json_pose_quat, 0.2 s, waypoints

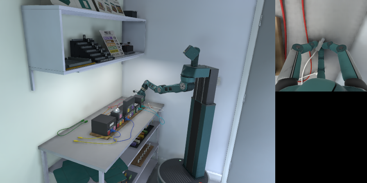R 297 -592 858, 4 -25 -97, -88 -47 8, 11, tips 0 -19 153, 9 5 150, -10 6 150. Base. Camera 1083 1465 1671, -33 -90 -30, -94 33 4
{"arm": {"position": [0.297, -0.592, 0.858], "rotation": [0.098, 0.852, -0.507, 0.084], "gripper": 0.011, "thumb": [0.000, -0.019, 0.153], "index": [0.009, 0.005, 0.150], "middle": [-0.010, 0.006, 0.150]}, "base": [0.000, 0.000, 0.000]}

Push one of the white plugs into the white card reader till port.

{"arm": {"position": [0.297, -0.592, 0.855], "rotation": [0.098, 0.852, -0.507, 0.083], "gripper": 0.015, "thumb": [0.000, -0.020, 0.152], "index": [0.015, 0.009, 0.151], "middle": [-0.016, 0.010, 0.151]}}
